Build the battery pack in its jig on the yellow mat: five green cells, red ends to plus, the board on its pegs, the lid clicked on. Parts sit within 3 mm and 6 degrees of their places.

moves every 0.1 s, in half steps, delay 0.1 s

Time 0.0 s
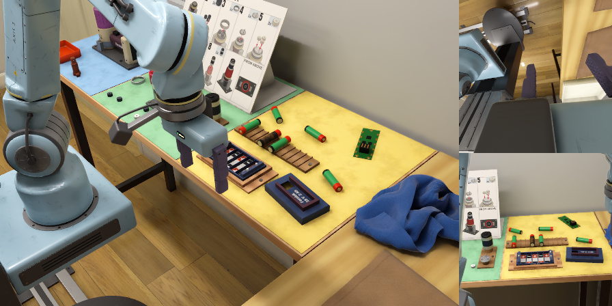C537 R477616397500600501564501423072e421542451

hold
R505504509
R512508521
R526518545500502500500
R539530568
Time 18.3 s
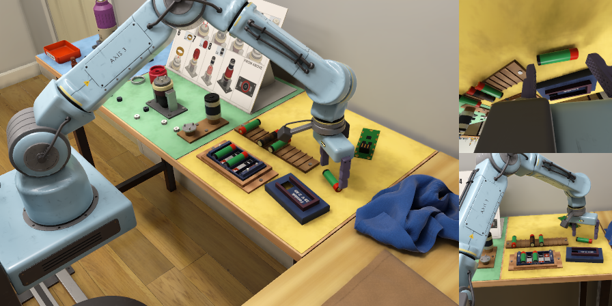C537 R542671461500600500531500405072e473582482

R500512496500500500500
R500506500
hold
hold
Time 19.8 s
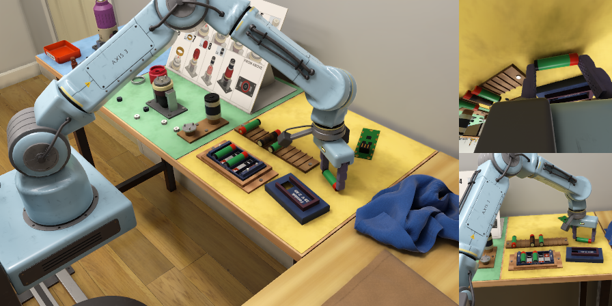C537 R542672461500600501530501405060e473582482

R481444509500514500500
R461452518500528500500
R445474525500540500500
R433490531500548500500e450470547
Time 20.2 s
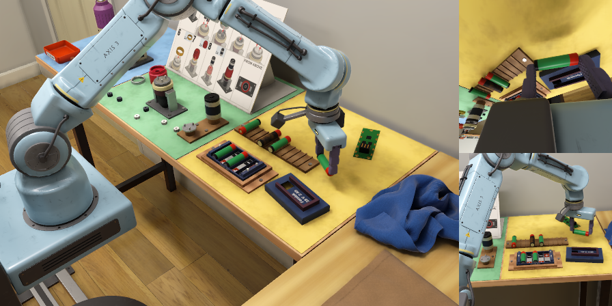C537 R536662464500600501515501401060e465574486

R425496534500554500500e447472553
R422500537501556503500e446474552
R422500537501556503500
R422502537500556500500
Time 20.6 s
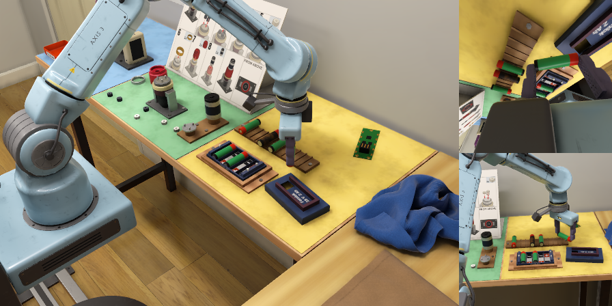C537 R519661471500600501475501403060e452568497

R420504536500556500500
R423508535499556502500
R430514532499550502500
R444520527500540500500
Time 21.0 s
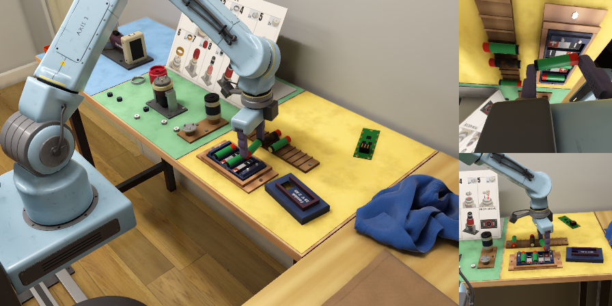C537 R502663478500600501437501422060e440565506

R459520519502530501500
R478516510502518501500e490510522
R491510505500506500500e498510514
R497506503
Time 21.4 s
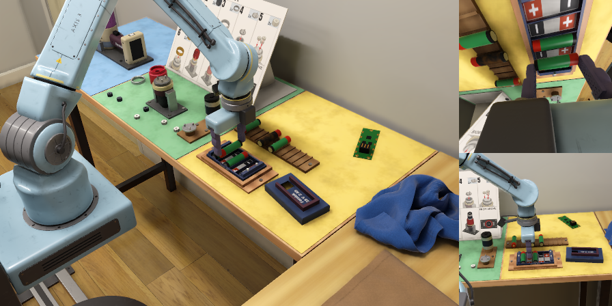C537 R495666482501600501423501436060e437567511

R500502500
hold
hold
R501506498499500502500
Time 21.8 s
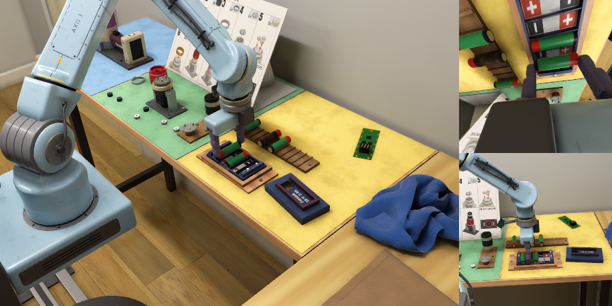C537 R494667482501600501424501436060e437567511

R501514498
R500520500
R500522500
R502524501503500499500
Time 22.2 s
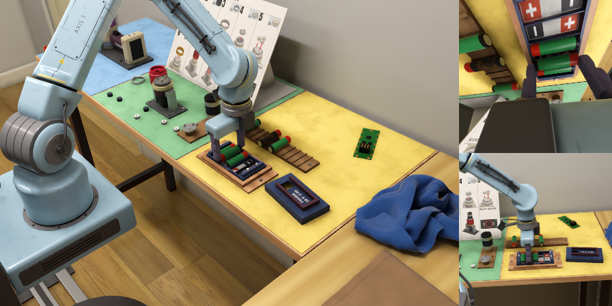C537 R494671482500600501424500436060e439569512

R502526501504500495500
R500522500
hold
hold
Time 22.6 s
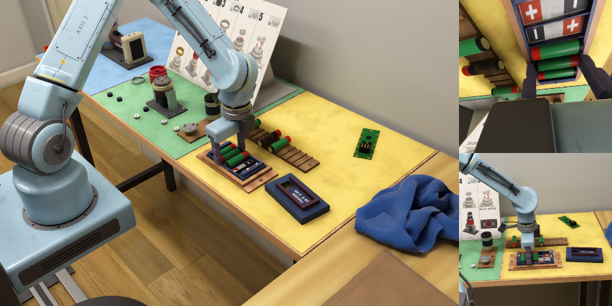C537 R495672482500600501423501436060e440569512

R500510500501500498500
R500502500500500500510
R500500500500500500508
hold
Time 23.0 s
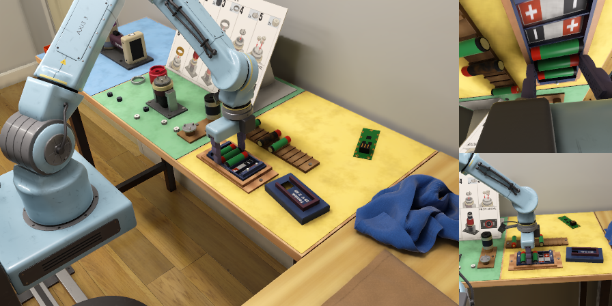C537 R495672482500600501423500436067e440570512

hold
hold
hold
R502492501
R503484503
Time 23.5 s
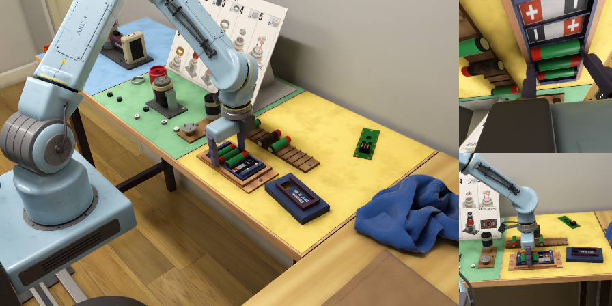C537 R495672482500600501423501436068e439569511

R504472506
R507468510500500500503
R512474527
R521486549
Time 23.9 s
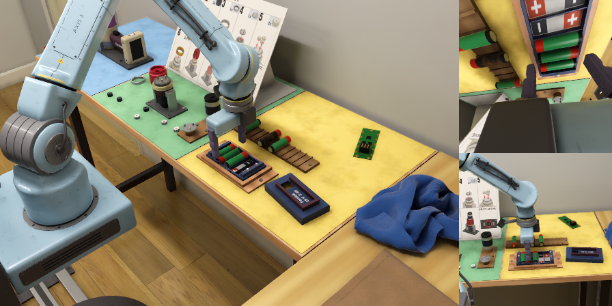C537 R496667483500600501423501436071e437567511

R533496577
R539500593
R540504595e502542543
R536504585e505542537
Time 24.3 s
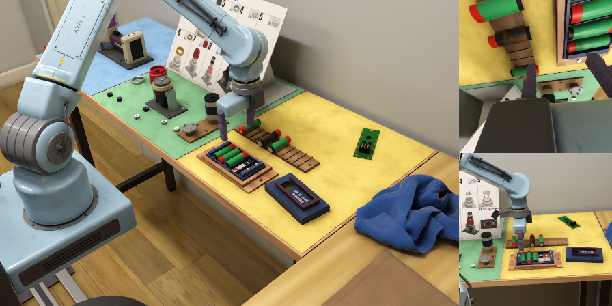C537 R503665500500600501423500436071e436574520

R527504561
R516502538
R508500517
hold
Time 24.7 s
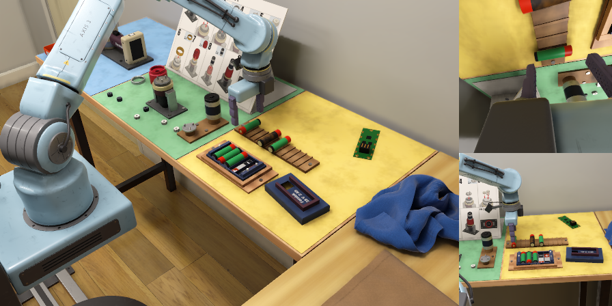C537 R508665512500600501423500436071e436578523

hold
hold
R501510498499500502500
R499520497
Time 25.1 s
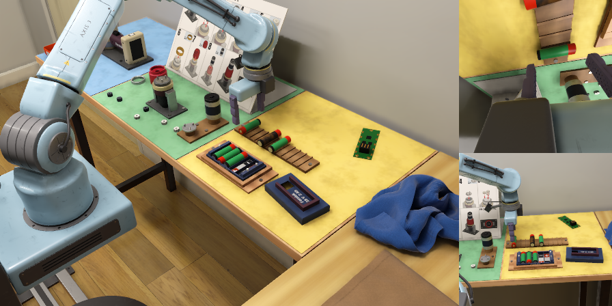C537 R508665512500600501423501436071e436578523

R498524499
R498522499500498500497
R500518500
R498514499
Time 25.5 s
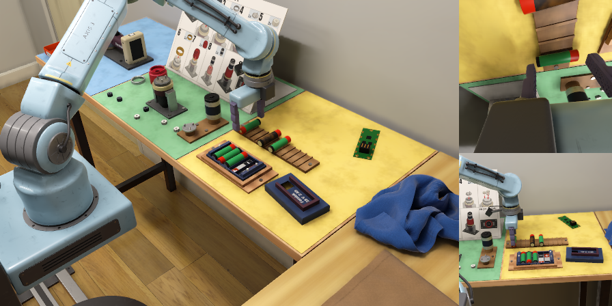C537 R508670512499600500424500435069e438580524

hold
hold
hold
R500500500500500500482
hold
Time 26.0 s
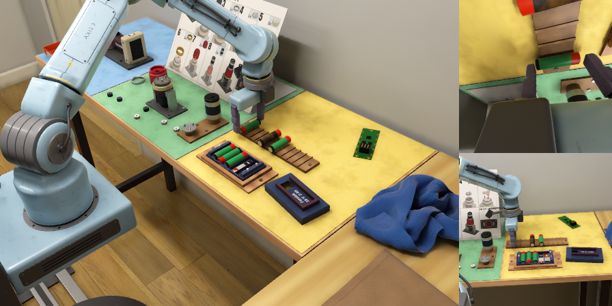C537 R507671512499600500424500435068e438581525

hold
R500502500
hold
hold
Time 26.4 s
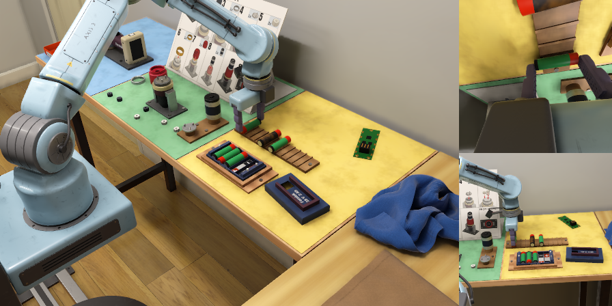C537 R507671512499600500424500435060e438581525

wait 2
R500490500
R501478498
R499460488
R496452476
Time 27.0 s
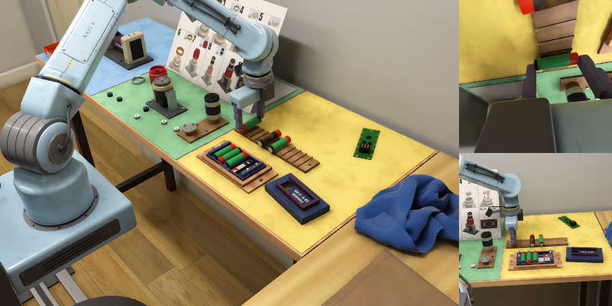C537 R508669512499600500424500435060e438580524

R491460452
R488480429
R486492410e510474467
R484500405
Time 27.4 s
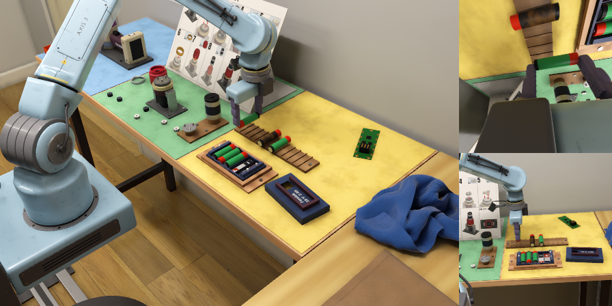C537 R506662499499600501424500435060e437572516

R482508404
R483514407
R486518424
R491522448
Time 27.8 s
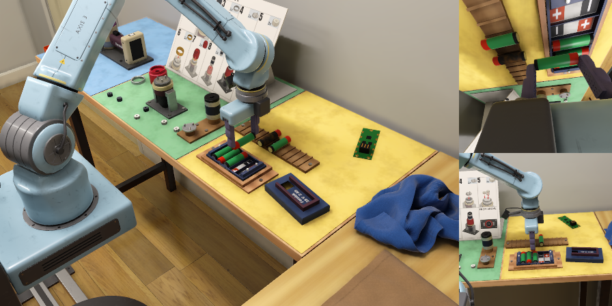C537 R502664479499600501424500435060e442568508

R495518472
R497510488
R499504497
hold
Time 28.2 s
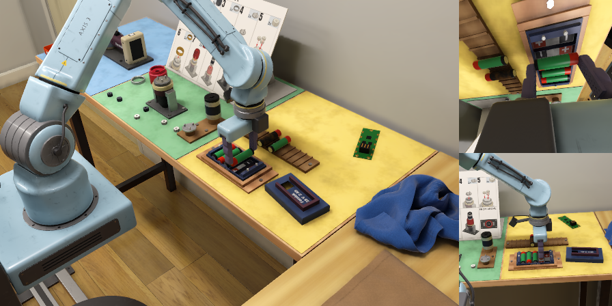C537 R501667474499600501424500435060e444568506

hold
hold
R500506500500502500500
R500514500
R500520500
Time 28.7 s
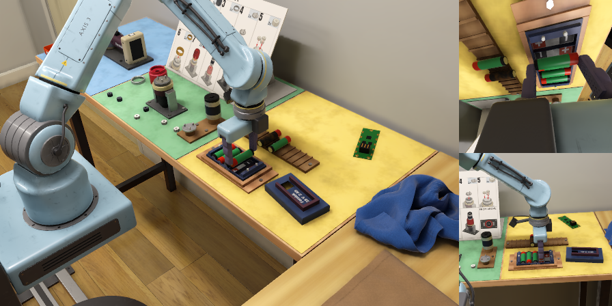C537 R501668474499600501423500436060e445569506

R500522500
R500526500503500497500
R502526501504500495500
R500520500
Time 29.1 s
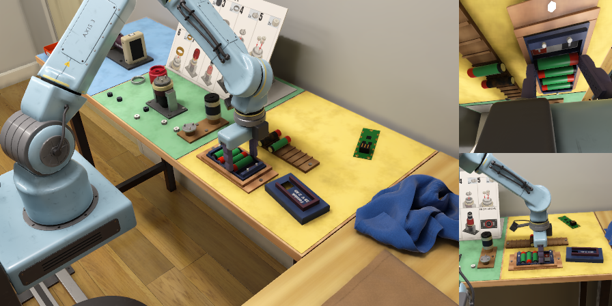C537 R501671474500600501423501436060e447571506

hold
R499520502
hold
R499518502
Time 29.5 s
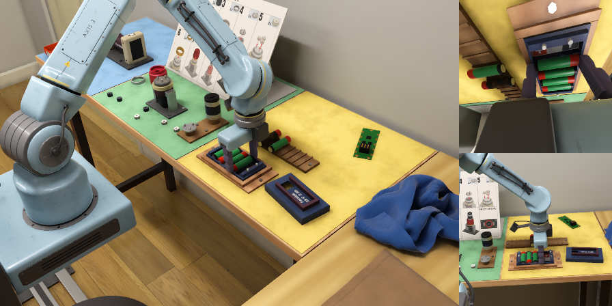C537 R501672474500600501423501436060e447571507

R500510500503500499500
R500502500500500500510
R500500500500500500508
hold
